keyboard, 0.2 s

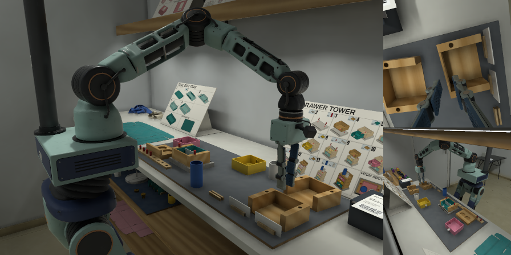R 269 366 821, 0 100 0, -82 0 -57, 26. Base. Camera 466, 0 24 97, 100 1 0

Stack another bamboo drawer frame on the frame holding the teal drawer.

> d1 f4 s1
